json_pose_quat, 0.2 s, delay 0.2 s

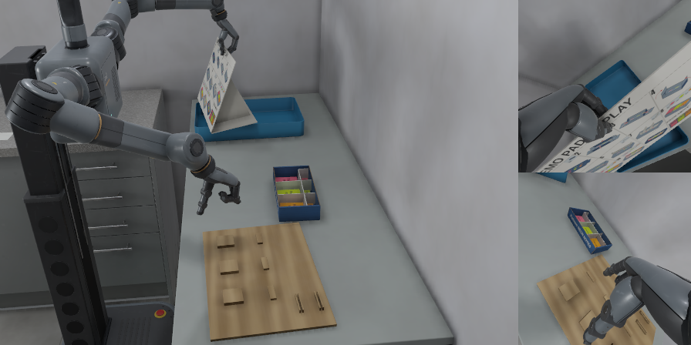R 433 -322 174, -8 -4 -100, 90 42 -9, 71, tips 17 -13 122, 29 105 124, 6 43 75, -13 40 67. L 476 619 335, -35 -3 -94, -93 -8 35, 0, tips 17 -41 123, 24 -56 123, 6 -55 125, -13 -55 120. Base. Camera 454 -1511 909, 6 88 -47, 100 -9 -3
{"right": {"position": [0.433, -0.322, 0.174], "rotation": [0.023, -0.535, -0.843, 0.040], "gripper": 0.071, "thumb": [0.017, -0.013, 0.122], "index": [0.029, 0.105, 0.124], "middle": [0.006, 0.043, 0.075], "ring": [-0.013, 0.040, 0.067]}, "left": {"position": [0.476, 0.619, 0.335], "rotation": [0.130, 0.724, -0.666, -0.122], "gripper": 0.000, "thumb": [0.017, -0.041, 0.123], "index": [0.024, -0.056, 0.123], "middle": [0.006, -0.055, 0.125], "ring": [-0.013, -0.055, 0.120]}, "base": [0.000, 0.000, 0.000]}

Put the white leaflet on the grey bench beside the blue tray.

{"right": {"position": [0.432, -0.322, 0.174], "rotation": [0.022, -0.535, -0.843, 0.039], "thumb": [0.017, -0.012, 0.122], "index": [0.028, 0.105, 0.124]}, "left": {"position": [0.468, 0.604, 0.374], "rotation": [0.083, 0.732, -0.673, -0.073], "thumb": [0.019, -0.058, 0.115], "index": [0.024, -0.048, 0.120], "middle": [0.006, -0.046, 0.121], "ring": [-0.013, -0.053, 0.119]}}
